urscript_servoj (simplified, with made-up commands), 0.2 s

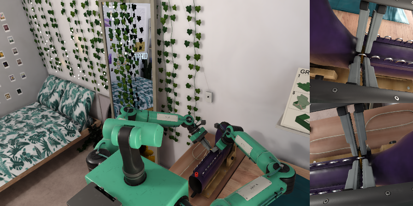R joints 86 22 -95 75 -70 58 -44, 689 12 909, 0 53 -85, 100 -1 0, 6. L joints 88 31 -106 76 -39 47 -72, 690 50 904, -2 -75 -66, -100 2 1, 6. Torso joints 606. Base. Camera -308 -469 1903, 63 58 -51, 63 -77 -10
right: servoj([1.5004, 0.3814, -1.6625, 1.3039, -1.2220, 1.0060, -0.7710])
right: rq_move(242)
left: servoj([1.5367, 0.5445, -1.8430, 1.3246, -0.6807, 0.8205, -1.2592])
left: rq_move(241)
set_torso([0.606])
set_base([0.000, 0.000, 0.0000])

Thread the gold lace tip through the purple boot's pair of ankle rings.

right: rq_move(255)
left: servoj([1.5367, 0.5441, -1.8422, 1.3237, -0.6801, 0.8220, -1.2588])
left: rq_move(206)
